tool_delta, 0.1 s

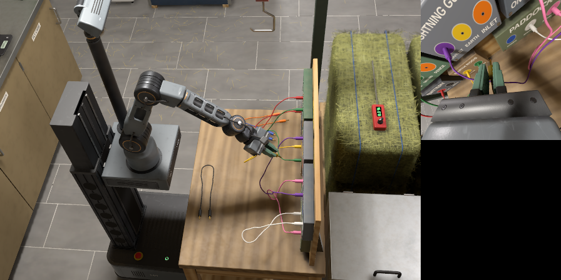R 78 1565 1118, 74 62 -25, -48 23 -85, 11. Base. Camera 1812, -8 79 60, 99 10 0

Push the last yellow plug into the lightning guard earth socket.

R517488508522502487489 B500500500
